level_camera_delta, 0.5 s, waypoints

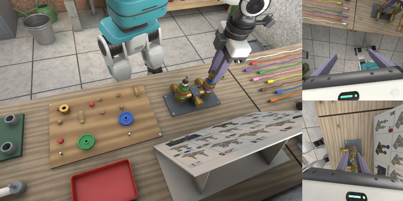R 245 451 419, 0 100 0, 7 0 -100, 31. L 320 251 745, 0 100 0, -82 0 -57, 128. Base. Camera 1429, 5 83 56, 100 -6 0

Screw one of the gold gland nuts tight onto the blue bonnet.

R499500499500500500513 L500500500 B500500500
